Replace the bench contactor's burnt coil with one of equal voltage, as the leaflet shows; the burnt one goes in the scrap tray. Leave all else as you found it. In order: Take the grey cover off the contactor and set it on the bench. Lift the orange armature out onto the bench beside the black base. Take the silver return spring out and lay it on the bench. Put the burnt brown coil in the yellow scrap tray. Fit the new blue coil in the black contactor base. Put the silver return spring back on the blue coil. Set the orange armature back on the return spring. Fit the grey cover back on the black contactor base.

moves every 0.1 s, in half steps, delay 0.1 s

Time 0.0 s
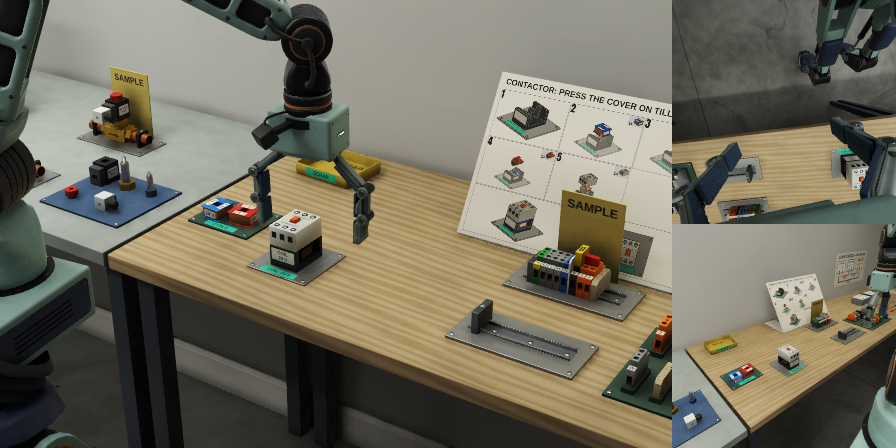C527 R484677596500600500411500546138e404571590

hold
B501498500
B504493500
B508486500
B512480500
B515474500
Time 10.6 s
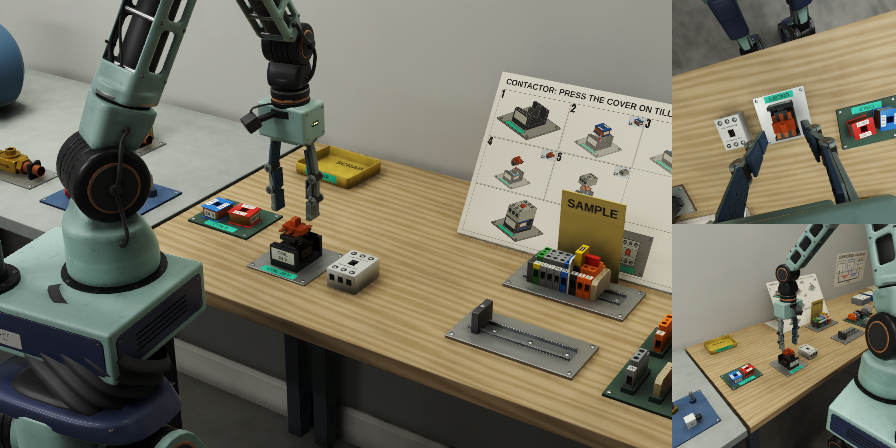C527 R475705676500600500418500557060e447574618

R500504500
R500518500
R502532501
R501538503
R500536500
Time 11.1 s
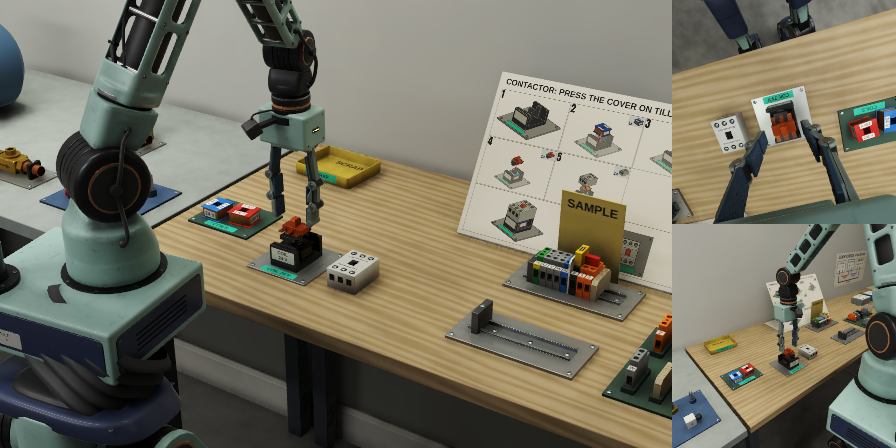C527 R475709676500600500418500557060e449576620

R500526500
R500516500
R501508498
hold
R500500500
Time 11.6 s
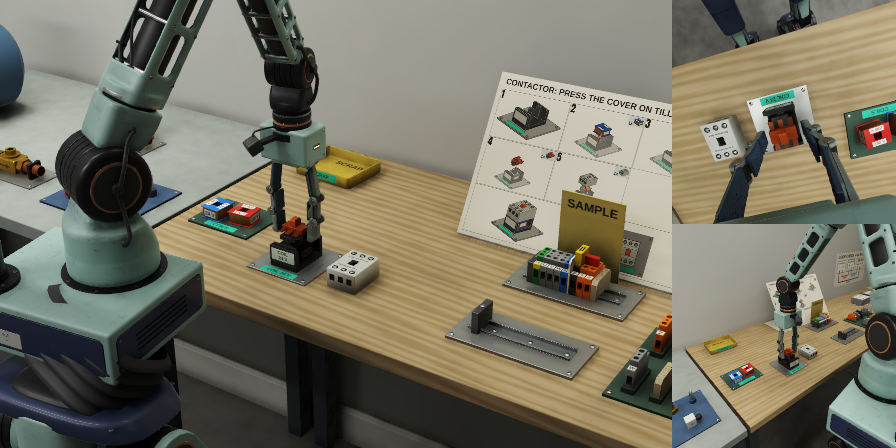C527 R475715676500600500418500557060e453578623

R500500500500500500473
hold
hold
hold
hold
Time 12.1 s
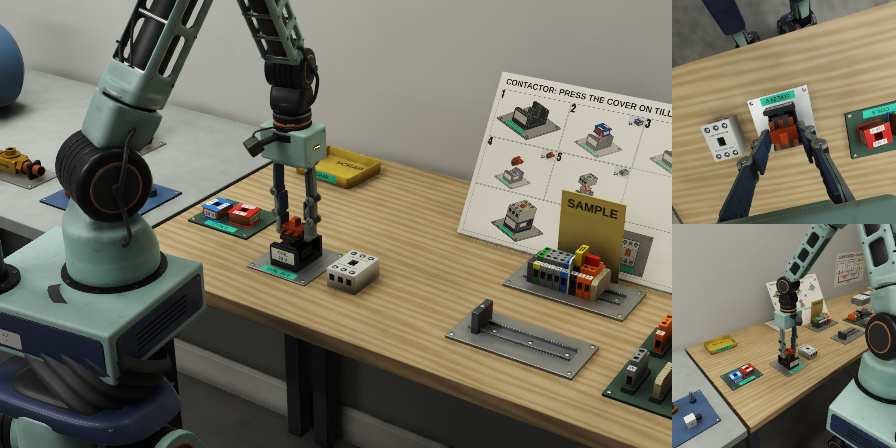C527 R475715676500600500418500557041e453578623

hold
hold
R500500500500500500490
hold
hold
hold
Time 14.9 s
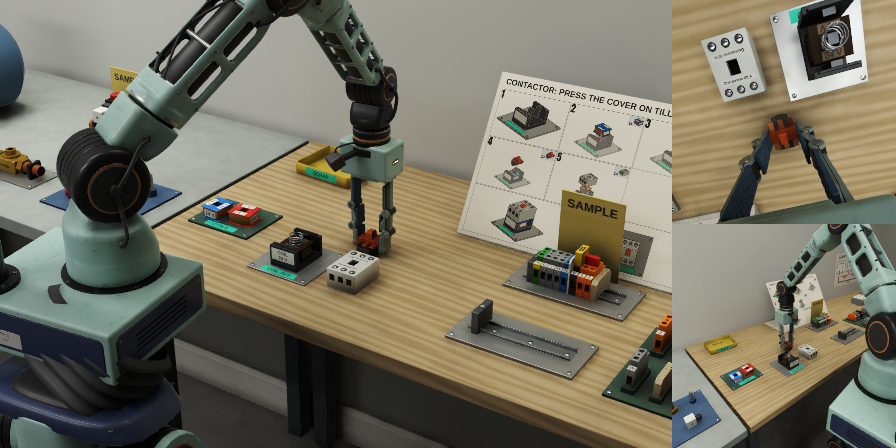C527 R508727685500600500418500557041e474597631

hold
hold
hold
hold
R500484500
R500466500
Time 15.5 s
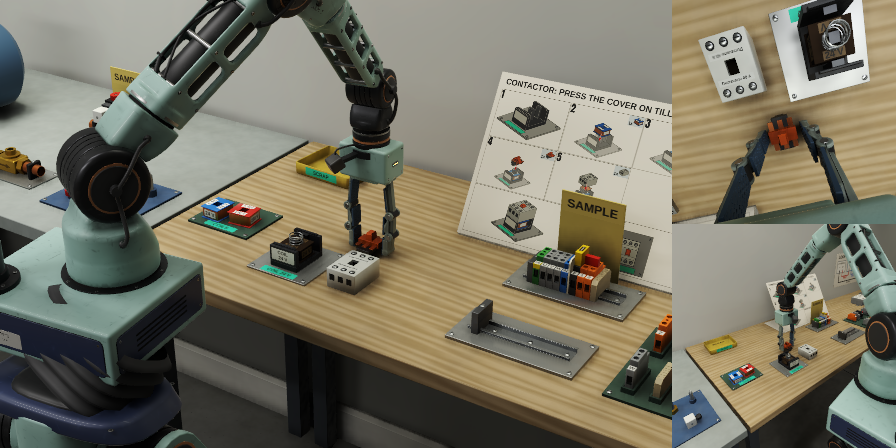C527 R507727685500600500418500557056e474597631

R500452500
R495450497500500500487
R467458491
R437468483
R422478478
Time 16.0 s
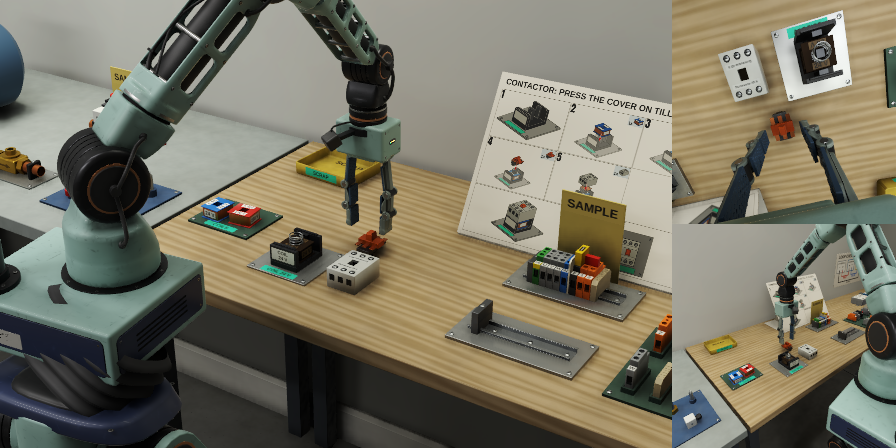C527 R504716684500600500418500557056e468590627

R418484476
R418490476
R420494477
R430502479
R443506484
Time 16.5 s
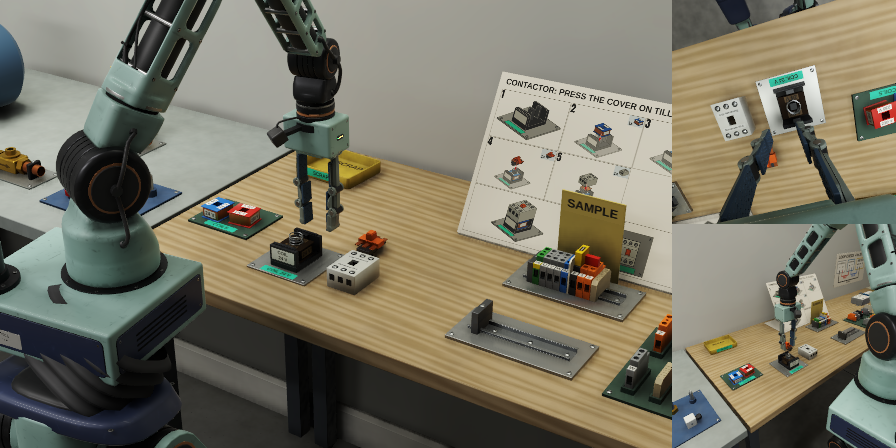C527 R483712678501600500418500557043e455579623

R469506491
R490502497
hold
hold
R500510500
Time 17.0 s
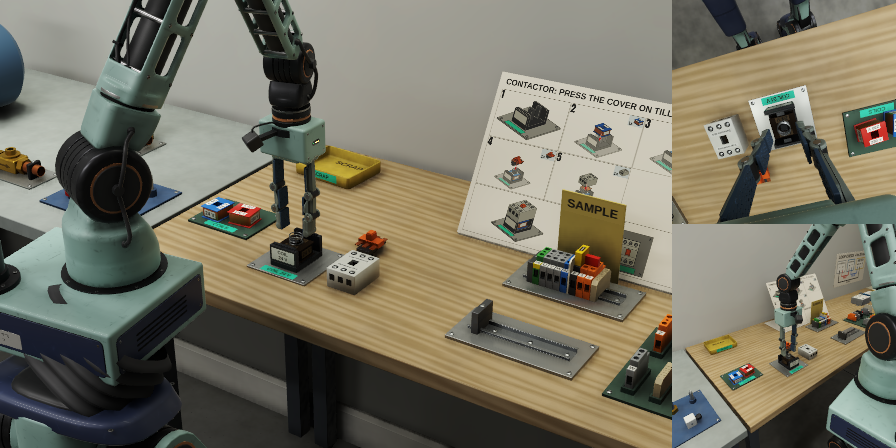C527 R475713676500600500418500557043e451577622

R499520502
R499520502
R500516500
R500512500
R500508500
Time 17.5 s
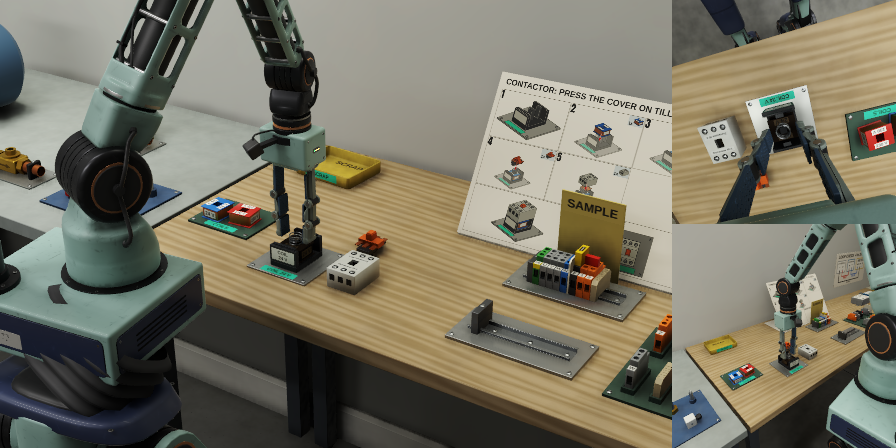C527 R475717676500600500418500557043e453579624

hold
hold
R500500500500502500473
hold
R500500500500500500500
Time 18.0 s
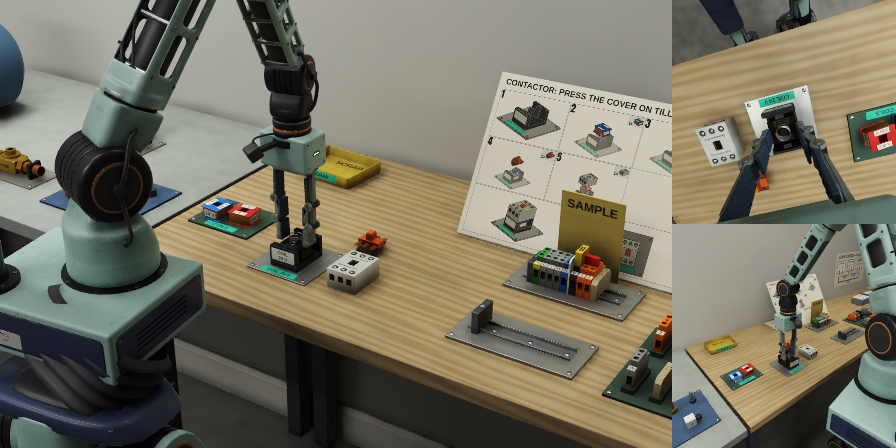C527 R475718676500600500419500558040e453579625

hold
hold
hold
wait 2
R500492500e503496490
R500482500
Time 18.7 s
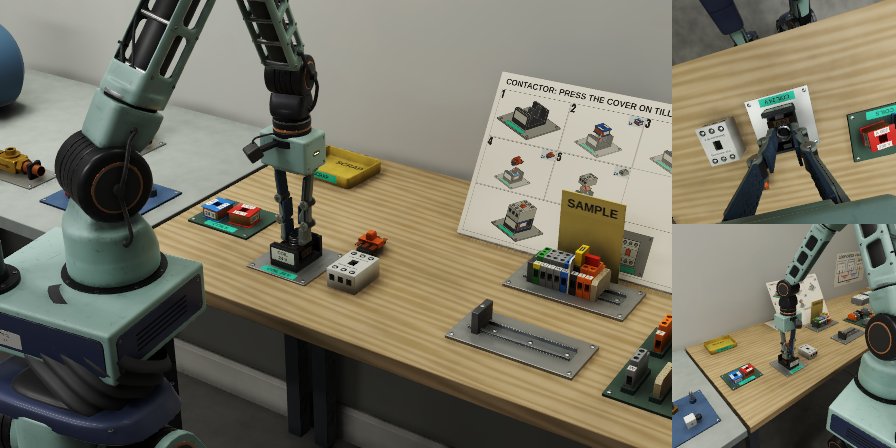C527 R475718676500600500418500558024e453579625

R501472498
R500468500
R500480500
hold
hold
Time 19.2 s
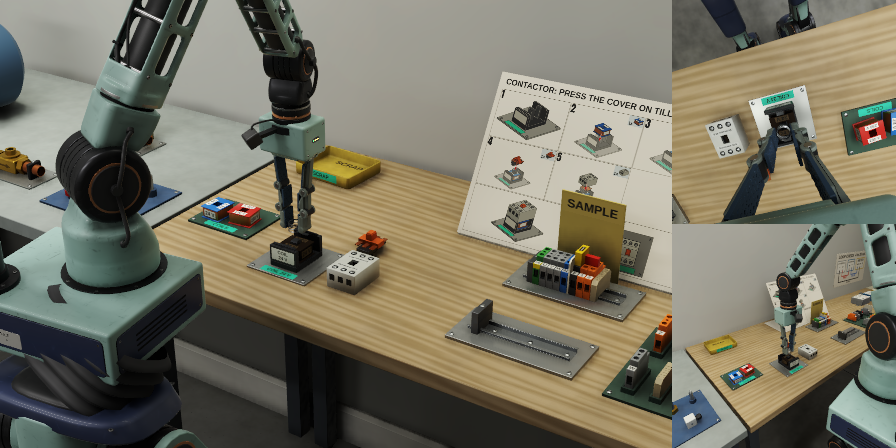C527 R475712676500600500418500558024e451577621

R500500500
R503500504
R519500525
R537504547
R551520565
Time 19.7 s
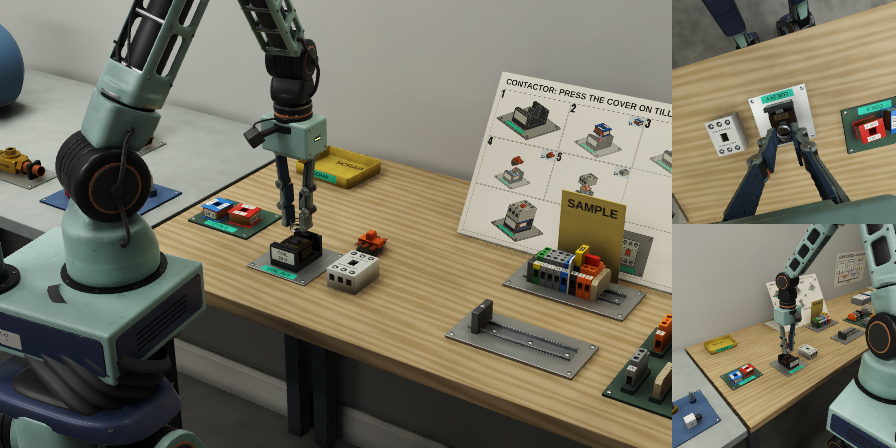C527 R476712678500600500418500558024e452578622

R555538566
R545552555
R529556536
R514548518
R504534506
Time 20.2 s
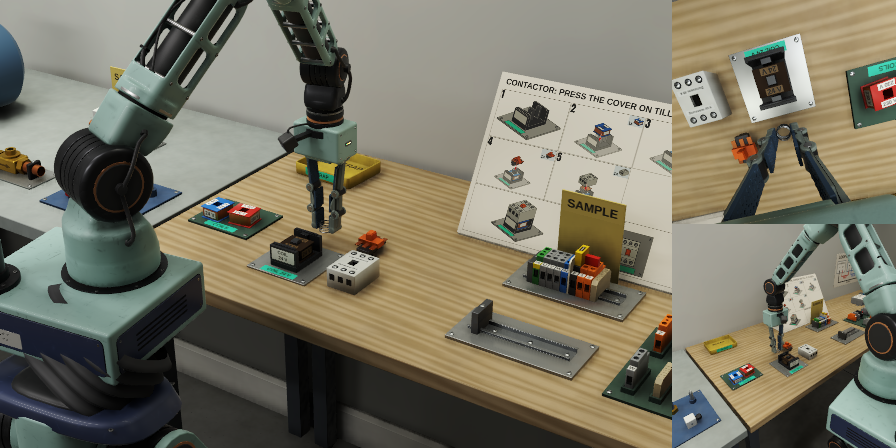C527 R488722693499600499418500558024e464591635

R500520500
R498512499500500500515
hold
hold
hold
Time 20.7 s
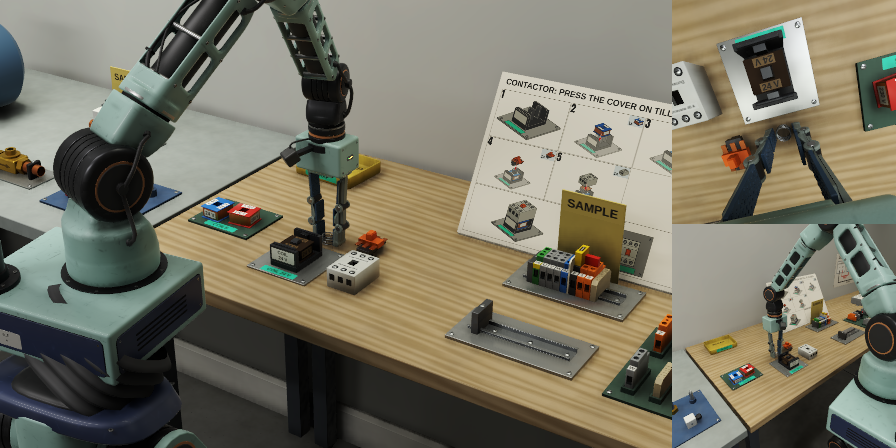C527 R489728694500600500418500558031e466594638

hold
hold
R500480500
R497458496503500499521
R484442479510500494500
R469440458518500486500
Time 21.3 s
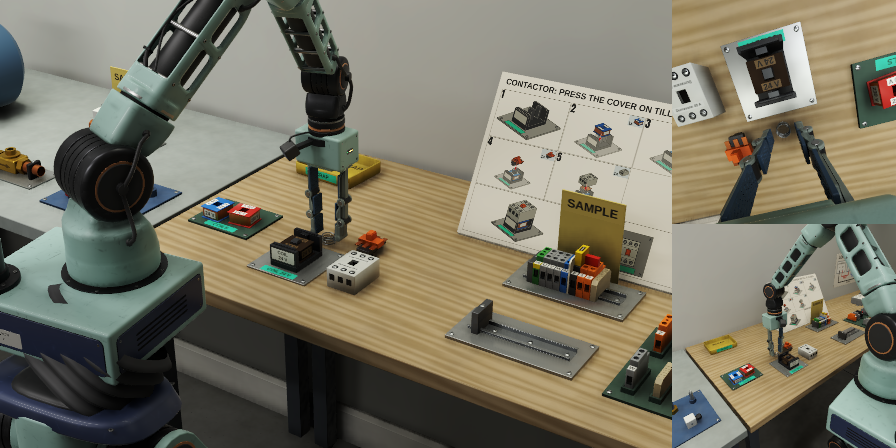C527 R488723694500600501418500558040e464591635

R454452442521500484500
R448472433520500485500
R453492437520500487500
R462506450516500490500
R475508473
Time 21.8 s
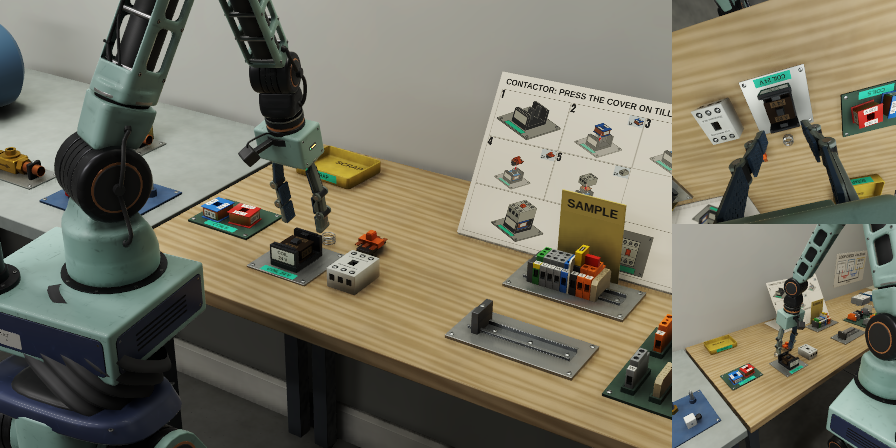C527 R477713679514597520418500558060e444574619

hold
hold
hold
R502518501
R504534502
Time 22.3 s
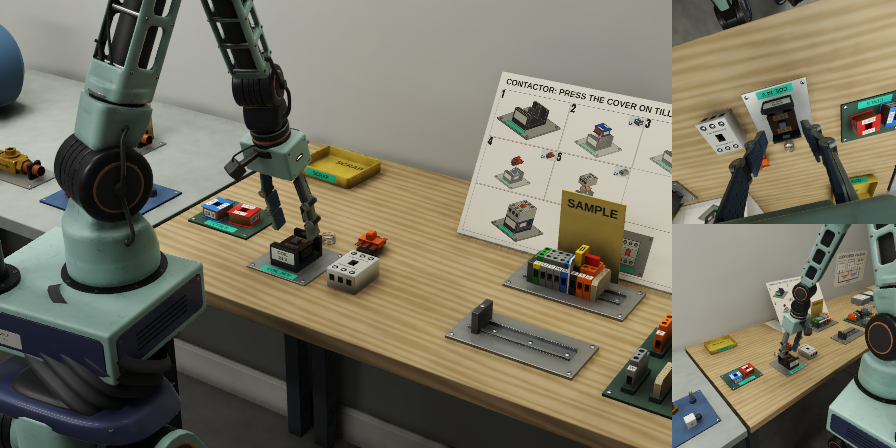C527 R474714675516596523418500558060e441572618

R503538504
R502532501
R500524500
R500514500
R499508497
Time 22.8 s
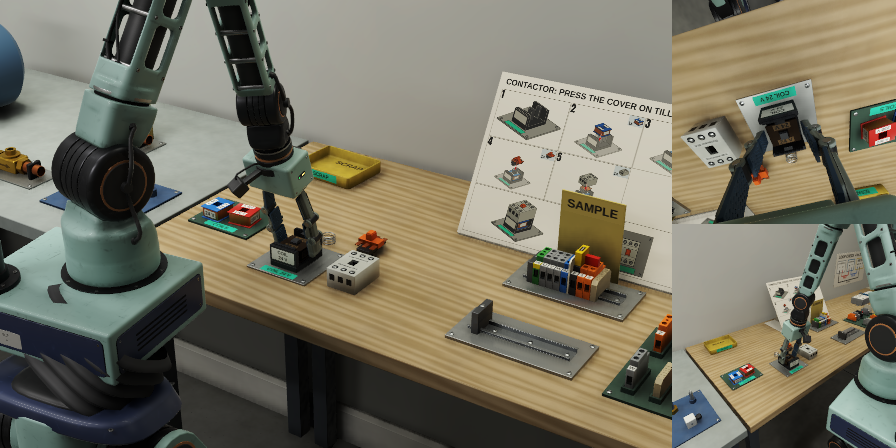C527 R475723676515596523418500558060e444576627

hold
hold
R499498502500500500478
hold
R502500501
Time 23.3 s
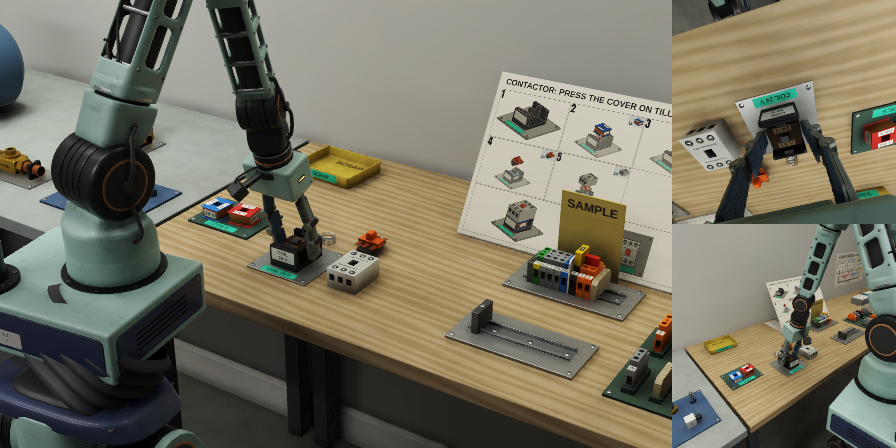C527 R475724675515596522418500558060e444576628

hold
hold
hold
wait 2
R500486500
R500470500
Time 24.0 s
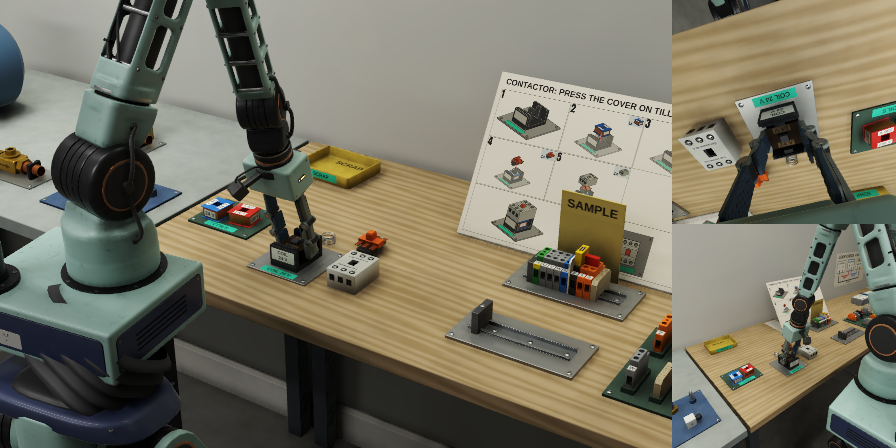C527 R475723675515596522418500558047e444576628

R500452500
R501446507
R509460540500500500500
R515480579e520514523
R518494600e531524546
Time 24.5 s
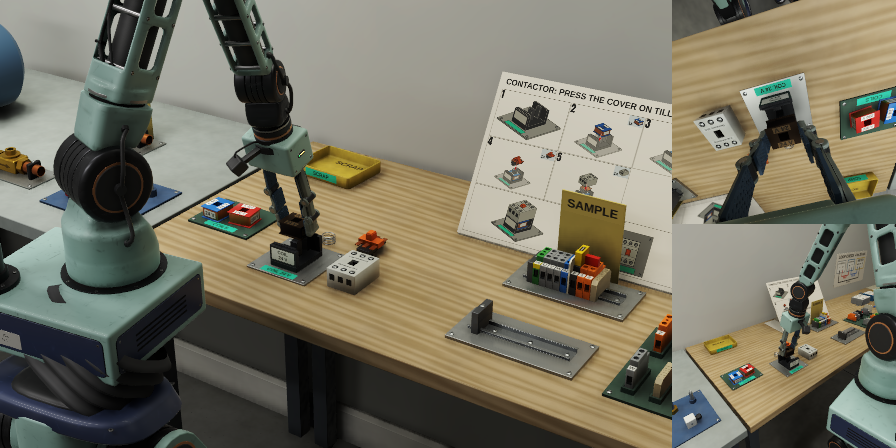C527 R476712679516596523418500558047e442573619

R522500602e529530554
R521502599e527534555
R521502599e525536554
R521502599e523538553
R519504598e522542555
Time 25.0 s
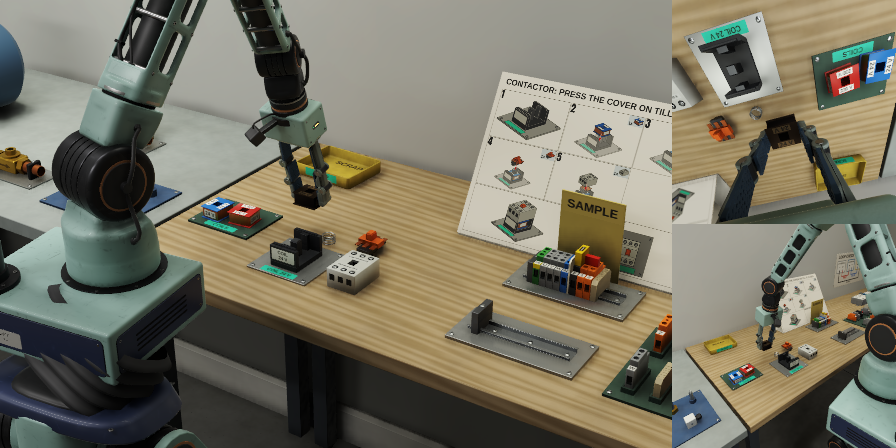C527 R481712706515596522418500558047e450581633

R519504598e521546557
R519506598e518550555
R521506599e517556557
R521506599e515560556
R520506601e512566557
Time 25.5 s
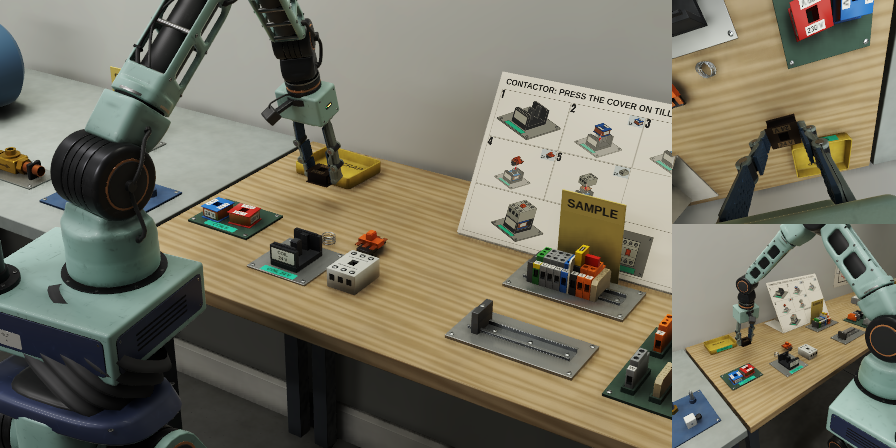C527 R486714733515597521418500558047e456595649

R520508601e507574559
R521510599e504582562
R520510596e498590559
R516512581504500497500
R514514562
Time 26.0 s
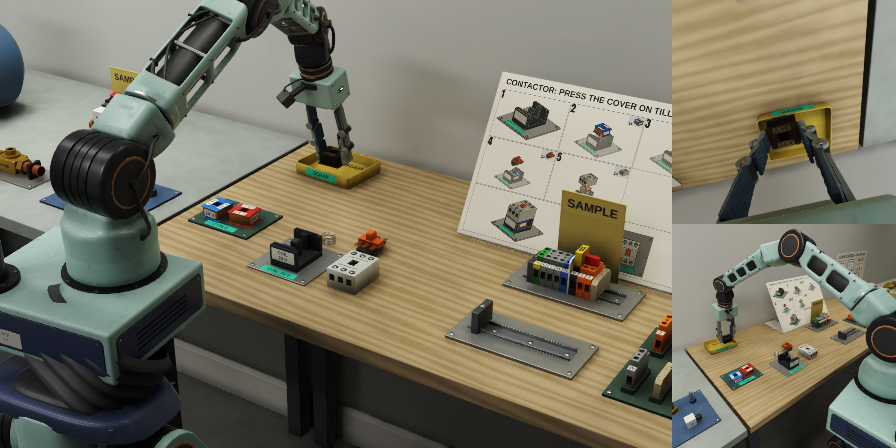C527 R491717760515597521418500558047e458618666

R510508534
hold
hold
R500498500
R500500500
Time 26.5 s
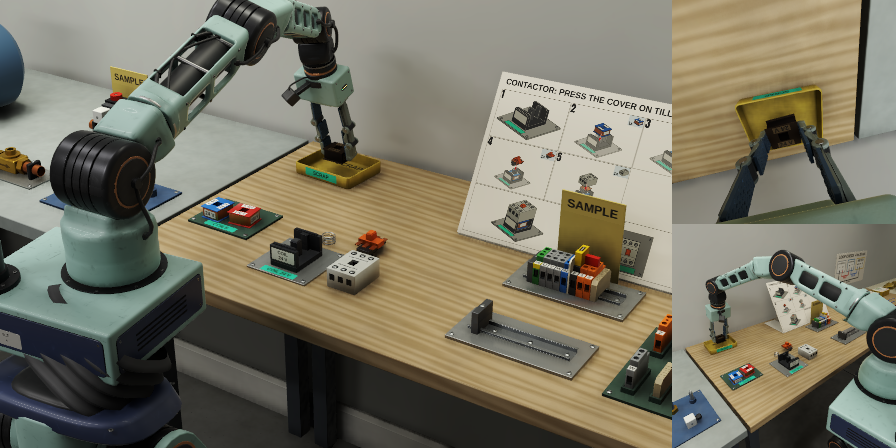C527 R493719769516596523418500558047e457628672

R500512500
R500524500
R500532500
R500528500
R500518500
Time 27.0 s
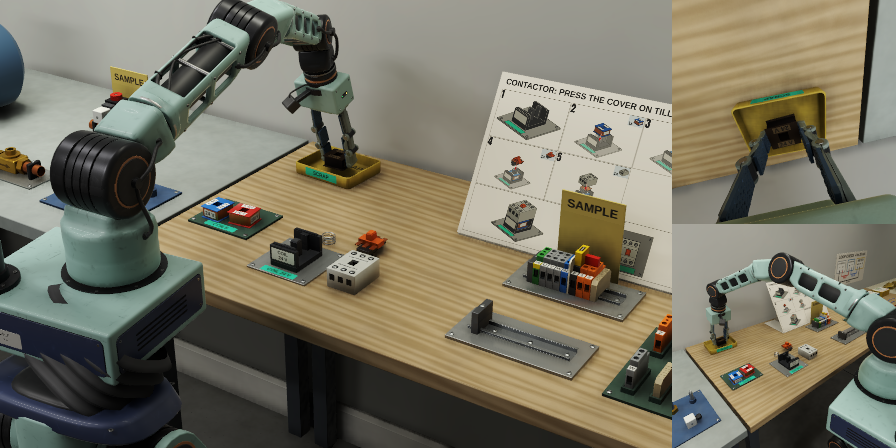C527 R493723769516596523418500558047e457630672

R500510500500500500515
hold
hold
hold
hold
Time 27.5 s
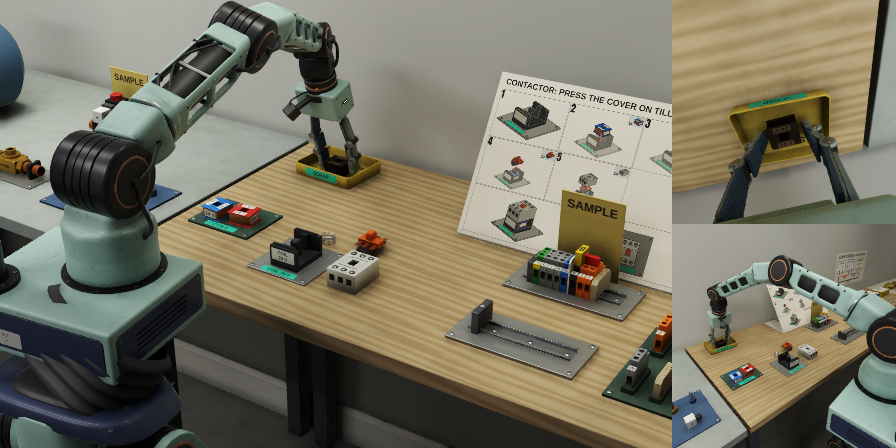C527 R493726769516596523418500558062e457632673

hold
R500472500
R496448498500496500495
R479454483496484500500
R462480468494472499500
R455492460492464498500
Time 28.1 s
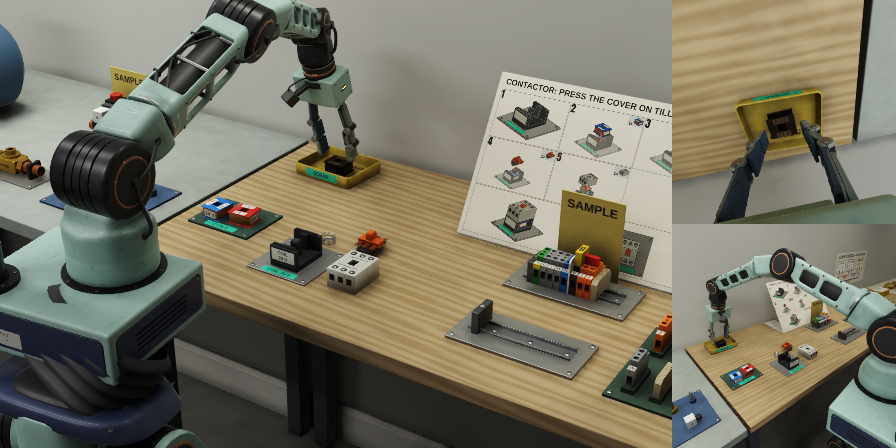C527 R491718767515596522415501553057e457626671

R451494459491462500500
R450498460491462500500
R453500459491464500500
R453498459491464500500e510472476
R451498459491464500500
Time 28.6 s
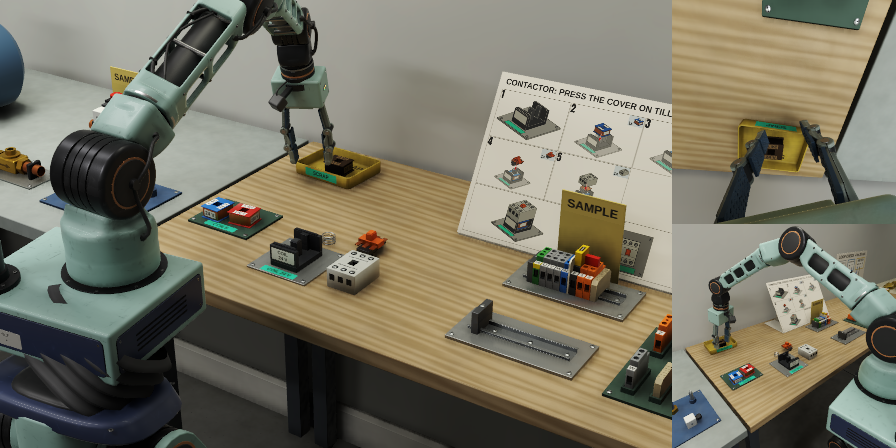C527 R478717756509598520402505521057e457613664

R453500459493464501500
R450500460491462500500
R450500460491464500500
R452500461491464500500
R455500460491464500500
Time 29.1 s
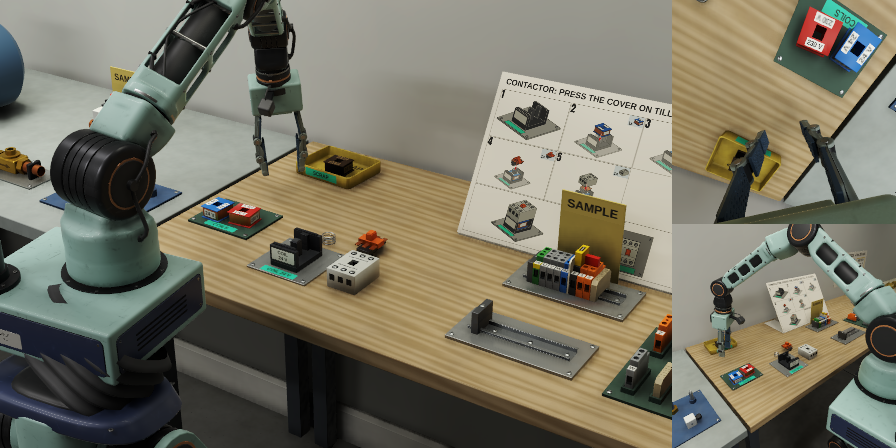C527 R466717746504599515401506489057e458605658

R451502459491464500500
R451502459492464498500
R453502459492464498500
R455502460491464500500
R452504461491464500500
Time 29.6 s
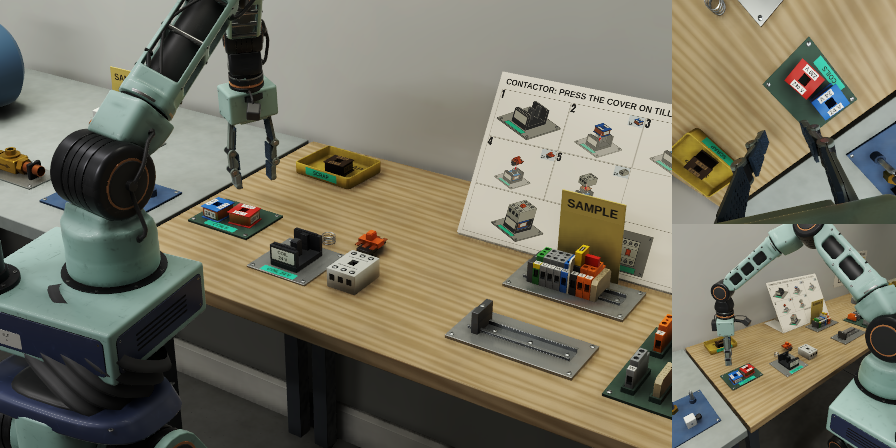C527 R452717734501600508412505452057e457600654

R453504459491464500500
R452504461493464501500e502494492
R459508465493468501500e503498495
R467508473494474499500e499500502
R481506484496484500500e499500502
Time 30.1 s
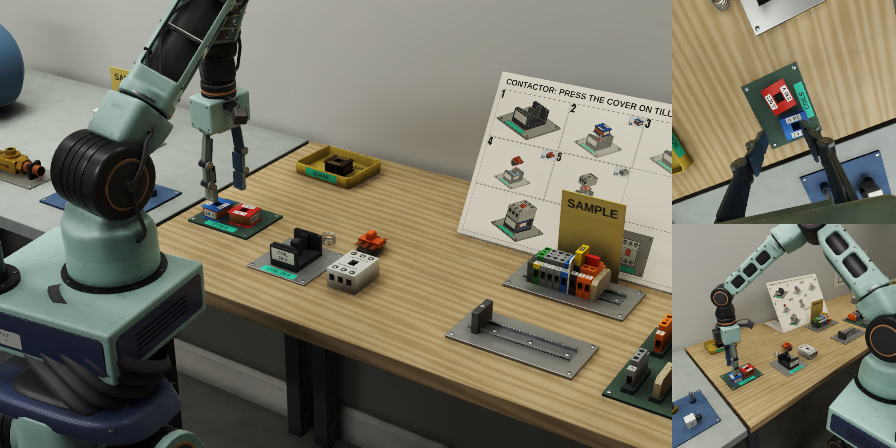C527 R440718723500600502433501426057e456597652

R494502495e499502502
Re502502501
hold
R500502500
R497506496
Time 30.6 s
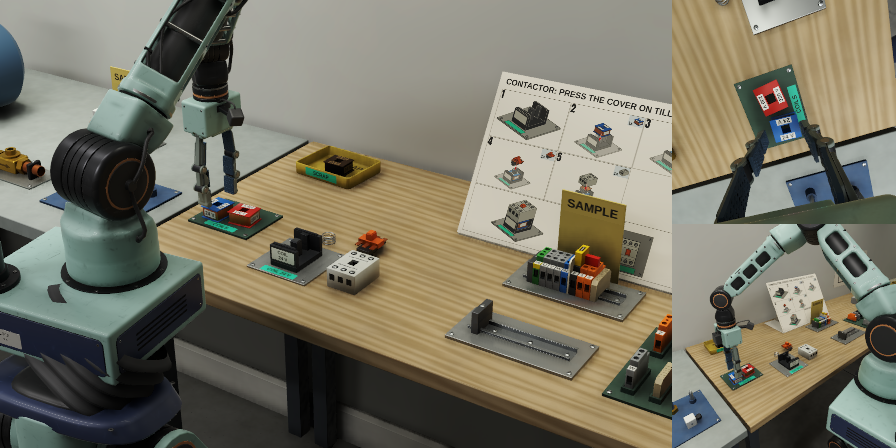C527 R437719721500600500438500421057e456597652

R495512493
R495522496
R498530499
R502528501
R502518501
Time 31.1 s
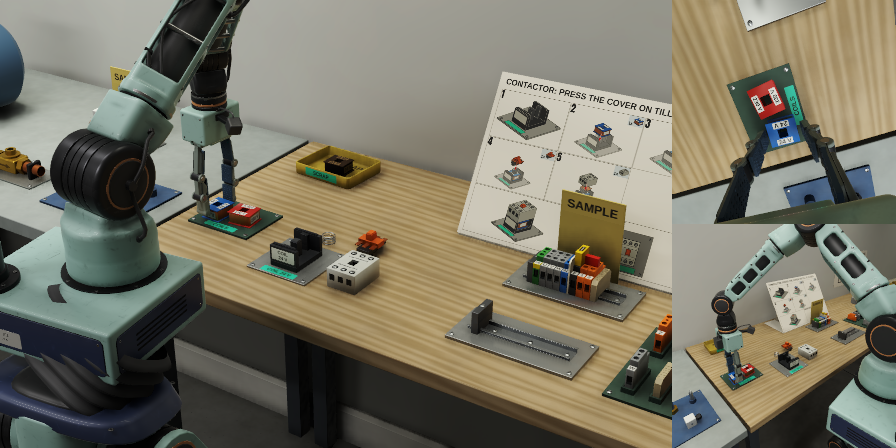C527 R436724720500600500438500421057e456599654

R500508500
hold
hold
R500500500500500500481
hold
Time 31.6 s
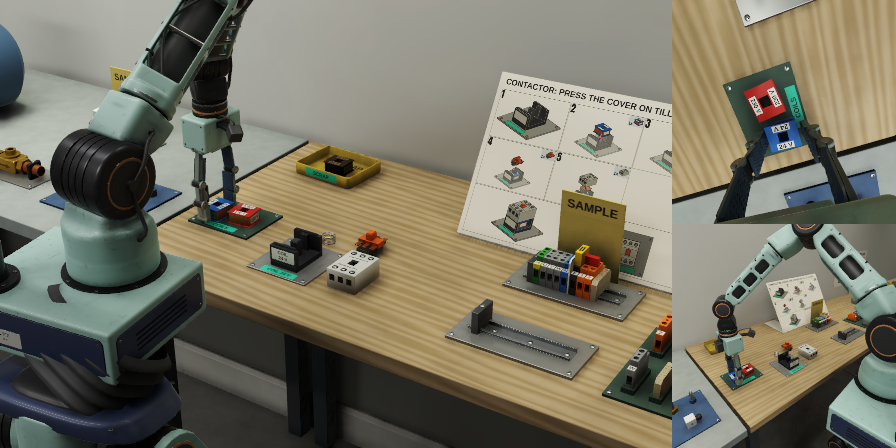C527 R436726720500600500438500421057e456600655

hold
hold
hold
hold
R500482500
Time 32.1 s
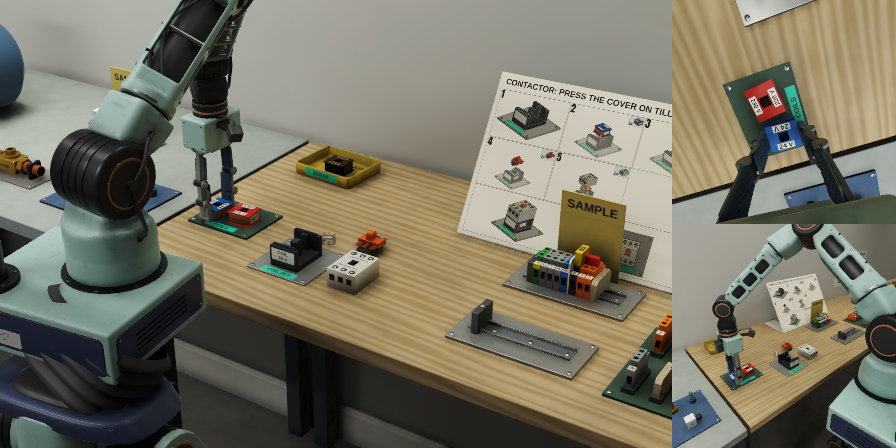C527 R436726720500600500438500421047e456600655

R501464498500502500500
R505454494500516500500
R512452488500530500500
R519458478500536500500
R525466467500536500500
